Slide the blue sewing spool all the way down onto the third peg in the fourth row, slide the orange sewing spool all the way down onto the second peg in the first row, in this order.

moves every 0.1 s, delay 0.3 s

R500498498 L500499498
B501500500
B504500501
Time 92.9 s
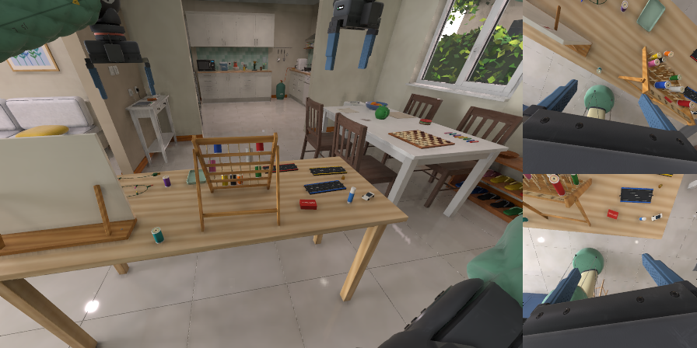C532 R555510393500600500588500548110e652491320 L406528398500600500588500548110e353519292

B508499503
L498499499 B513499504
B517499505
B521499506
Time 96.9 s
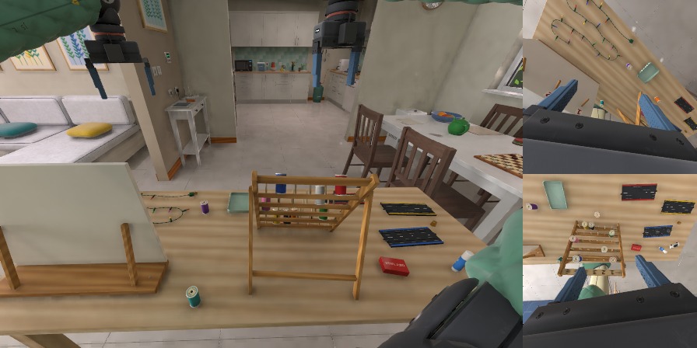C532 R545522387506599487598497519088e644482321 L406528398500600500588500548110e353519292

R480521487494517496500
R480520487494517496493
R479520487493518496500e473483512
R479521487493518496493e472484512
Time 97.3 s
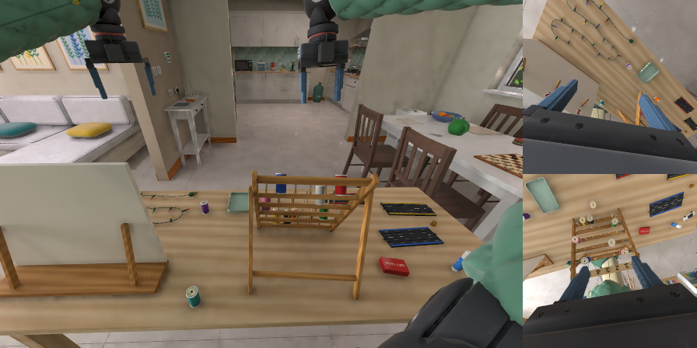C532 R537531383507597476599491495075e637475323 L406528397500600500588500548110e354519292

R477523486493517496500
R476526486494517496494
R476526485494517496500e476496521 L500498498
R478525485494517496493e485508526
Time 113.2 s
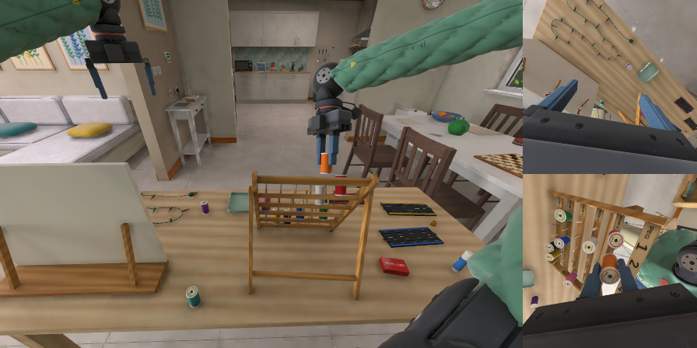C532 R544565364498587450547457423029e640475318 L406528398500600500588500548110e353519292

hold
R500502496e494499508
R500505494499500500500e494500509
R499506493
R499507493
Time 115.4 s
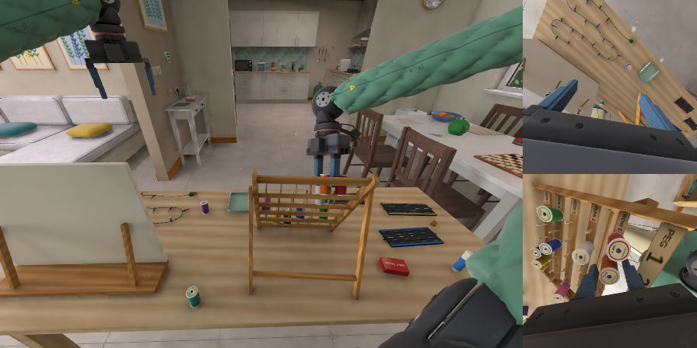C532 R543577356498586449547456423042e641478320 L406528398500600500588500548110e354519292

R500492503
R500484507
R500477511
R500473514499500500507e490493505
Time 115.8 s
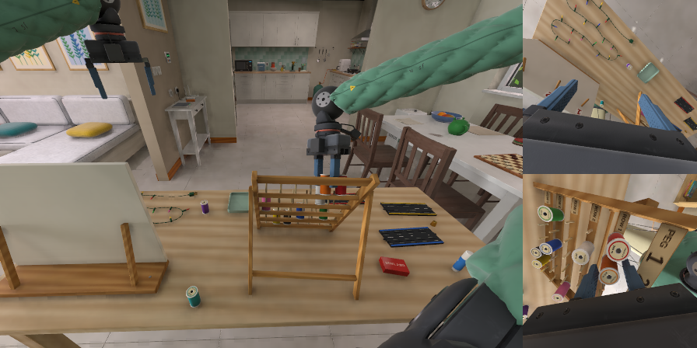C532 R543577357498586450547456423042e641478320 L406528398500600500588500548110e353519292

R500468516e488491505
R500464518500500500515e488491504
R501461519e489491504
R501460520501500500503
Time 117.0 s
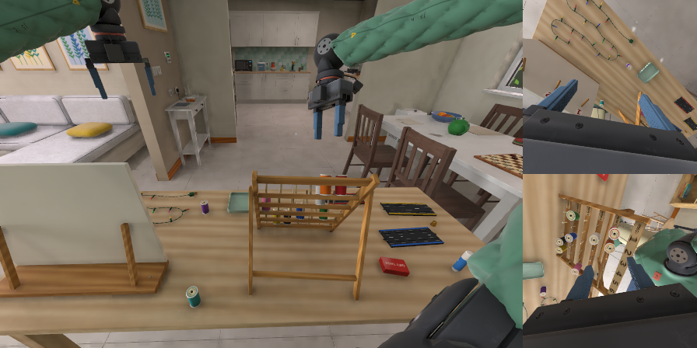C532 R544549373498586450547457423060e637471317 L406528397500600500588500548110e353519292

hold
hold
hold
hold
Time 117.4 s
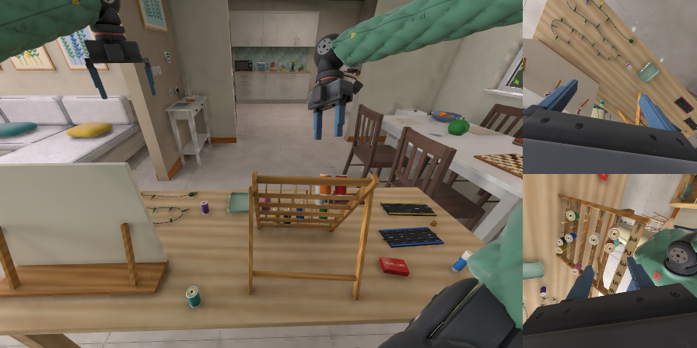C532 R544549373498586450547457423060e637471317 L406528397500600500588500548110e353519292

hold
hold
hold
hold
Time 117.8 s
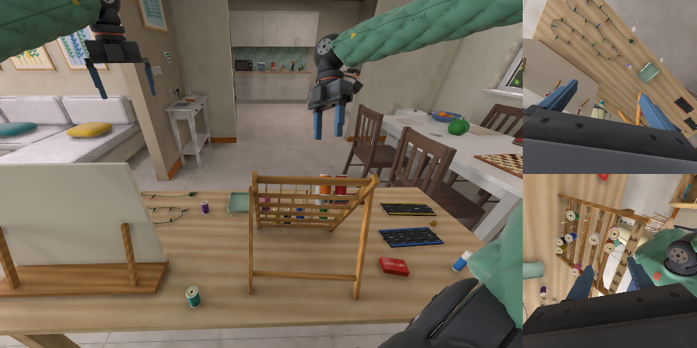C532 R544550373498586450547457423060e637471317 L406528397500600500588500548110e353519292

done
